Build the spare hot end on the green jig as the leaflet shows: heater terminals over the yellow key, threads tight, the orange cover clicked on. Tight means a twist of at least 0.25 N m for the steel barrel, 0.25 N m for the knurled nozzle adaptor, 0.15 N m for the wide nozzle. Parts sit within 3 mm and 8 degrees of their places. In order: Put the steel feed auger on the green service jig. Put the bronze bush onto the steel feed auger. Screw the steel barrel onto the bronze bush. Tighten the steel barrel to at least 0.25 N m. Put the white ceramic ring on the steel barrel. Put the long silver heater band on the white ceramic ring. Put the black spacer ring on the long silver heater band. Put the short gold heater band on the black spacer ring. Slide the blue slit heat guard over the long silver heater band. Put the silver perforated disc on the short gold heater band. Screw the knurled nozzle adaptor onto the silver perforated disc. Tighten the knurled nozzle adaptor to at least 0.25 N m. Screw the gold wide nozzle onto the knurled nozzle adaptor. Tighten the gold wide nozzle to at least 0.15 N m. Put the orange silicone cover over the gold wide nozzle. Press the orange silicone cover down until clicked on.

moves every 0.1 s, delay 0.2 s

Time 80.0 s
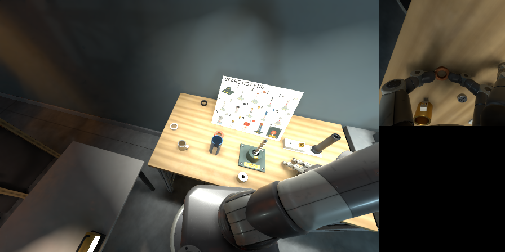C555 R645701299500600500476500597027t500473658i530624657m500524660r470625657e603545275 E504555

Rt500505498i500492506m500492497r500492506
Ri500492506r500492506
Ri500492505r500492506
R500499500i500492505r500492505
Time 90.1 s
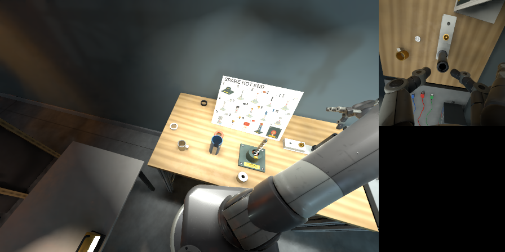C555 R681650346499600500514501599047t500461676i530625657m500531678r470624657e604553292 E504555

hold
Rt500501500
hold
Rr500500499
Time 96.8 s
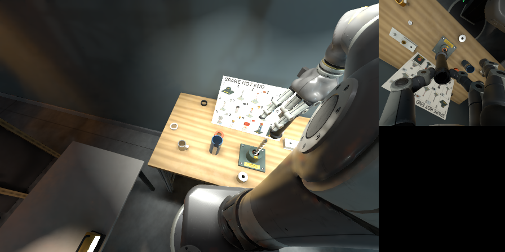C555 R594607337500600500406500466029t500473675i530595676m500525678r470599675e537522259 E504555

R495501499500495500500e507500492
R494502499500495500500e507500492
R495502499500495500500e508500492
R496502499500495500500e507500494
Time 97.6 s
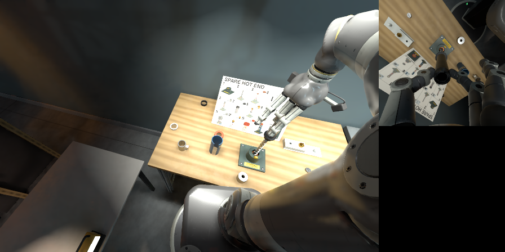C555 R590611337500600499411499453029t500473675i530595676m500525678r470599675e542522253 E504555

hold
hold
R499503499499500500500
R498508499498500501500
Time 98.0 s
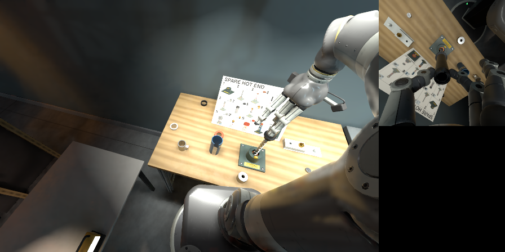C555 R590611337500600499411499454029t500473675i530595676m500525678r470599675e543522253 E504555

R499511500
R500514500
R500522499
R499529499
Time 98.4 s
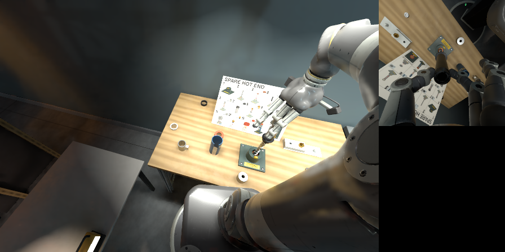C555 R589616337499600498411498454029t500473675i530595676m500525678r470599675e543522255 E504555

R500533500
R500535500
R500535500
R500534499
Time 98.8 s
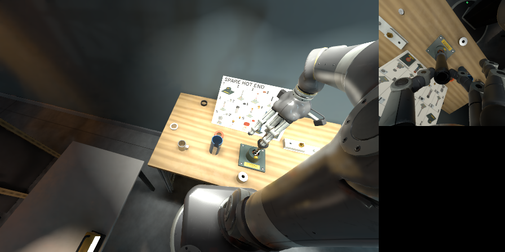C555 R589631337499600497411498454029t500473675i530595676m500525678r470599675e545522259 E504555

R500527499
R500519499
R500512500
R500508500
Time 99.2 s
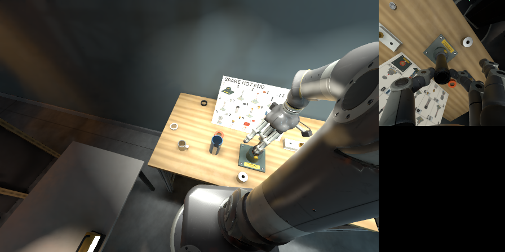C555 R589646337499600497411497454029t500473675i530595676m500525678r470599675e548523266 E504555

R500506500
R500505499
R500502499
hold
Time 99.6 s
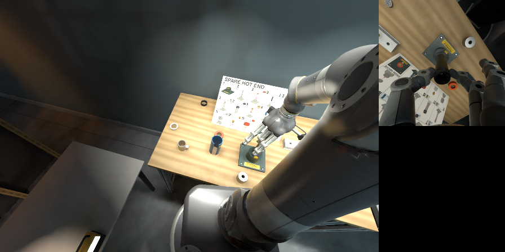C555 R589651337499600498411498454029t500473675i530595676m500525678r470599675e549523270 E504555

hold
R499499500500521500500
R499499500501542499500
R499498499501548499500
R499498500500547499500
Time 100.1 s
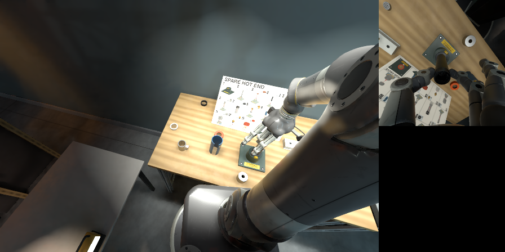C555 R589651337498600498406498466029t500473675i530595676m500525678r470599675e550523270 E504555

R499499500500546499500
R499498499500546499500
R499498499500546499500
R499499500500546499500
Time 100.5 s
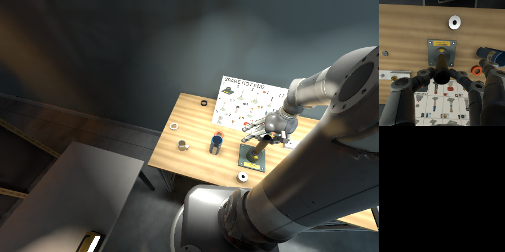C555 R589652337499600499407500538029t500473675i530595676m500525678r470599675e549523269 E504555

R499498499500546499500
R499498499500546500500
R499499500500546500500
R499498500500546500500
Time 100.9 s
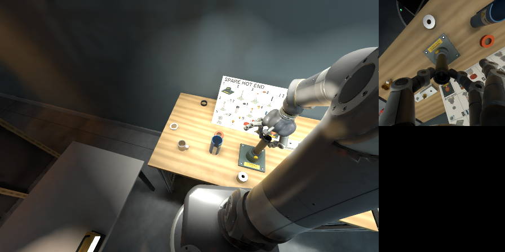C555 R589652337500600500456500590029t500473675i530595676m500525678r470599675e549523269 E504555

R499498500500546500500
R499498500500546500500
R499498500500546500500
R499498500500546500500
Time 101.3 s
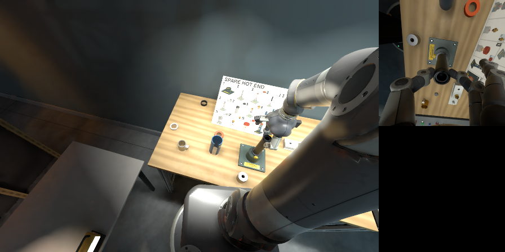C555 R589652337500600500526500597029t500473675i530595676m500525678r470599675e549523269 E504555

R499498500500546500500
R499498500500546500500
R499498500500546501500
R499498500500546501500
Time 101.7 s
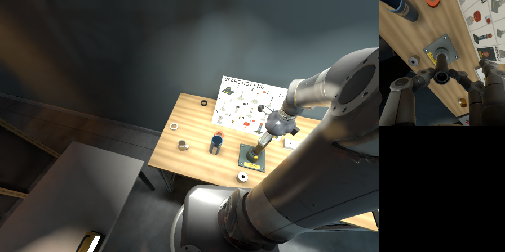C555 R589652337501600500583499555029t500473675i530595676m500525678r470599675e549523269 E504555

R499498500500546500500
R499498501500546500500
R499498501500546500500
R499498501500546500500
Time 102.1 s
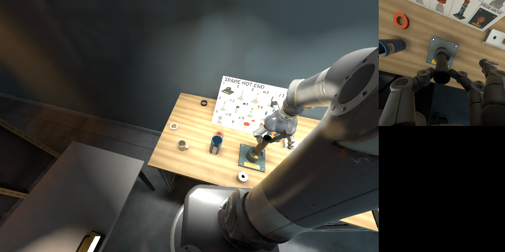C555 R589652336500600500599500486029t500473675i530595676m500525678r470599675e549523269 E504555

R499498501501546500500
R499498501501546500500
R499498501500546500500
R499498501500546501500
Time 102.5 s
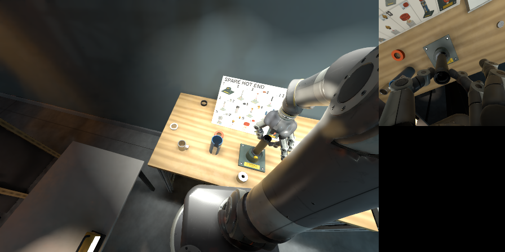C555 R589652337501600500565499424029t500473675i530595676m500525678r470599675e549523269 E504555

R500498501501546500500
R500498500501546500500
R500498500501546500500
R500498501500544500500
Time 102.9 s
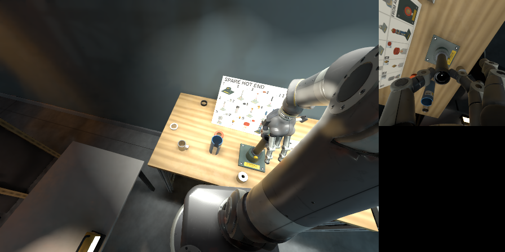C555 R589652337500600499507499400029t500473675i530595676m500525678r470599675e549523269 E504555

R499499500500529500500
R499499500500512500500
R499499500500504500500e497500503
R499499500500502500500e495500503
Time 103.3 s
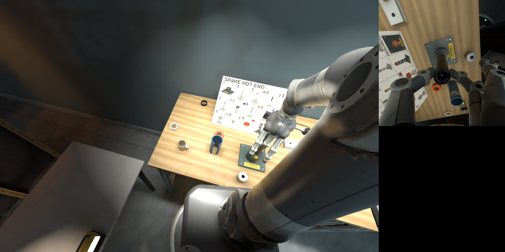C555 R589652337500600499441499419029t500473675i530595676m500525678r470599675e549523270 E504555

R499499500501503500500e494501502
R500498500501504499500
R499500500500504500500
R499501499499504500500e491501509
